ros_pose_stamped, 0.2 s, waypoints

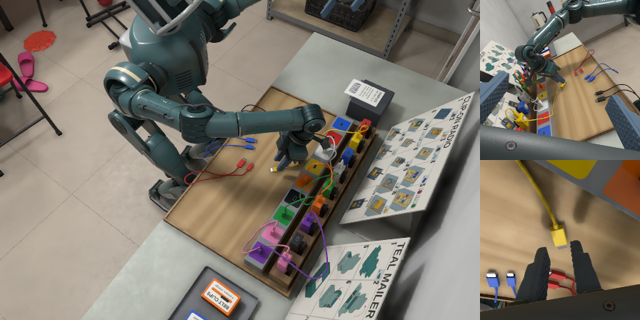R 527 -134 49, -25 -23 -94, 66 -75 0, 25. L 477 287 305, -7 -98 -19, -77 18 -61, 110. Base. Camera 774 -768 1081, -29 47 -84, 85 53 0
right_pose: {position: {x: 0.5269, y: -0.1343, z: 0.0489}, orientation: {x: 0.922, y: 0.346, z: -0.160, w: 0.063}}
right_gripper: {position: 0.0247}
left_pose: {position: {x: 0.4770, y: 0.2870, z: 0.3046}, orientation: {x: 0.309, y: -0.708, z: 0.561, w: 0.297}}
left_gripper: {position: 0.1100}
base: {forward: 0.0000, left: 0.0000, turn_left: 0.000}

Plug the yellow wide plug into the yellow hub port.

right_pose: {position: {x: 0.5285, y: -0.1357, z: 0.0309}, orientation: {x: 0.922, y: 0.346, z: -0.159, w: 0.063}}
left_pose: {position: {x: 0.4769, y: 0.2870, z: 0.3048}, orientation: {x: 0.309, y: -0.708, z: 0.561, w: 0.298}}
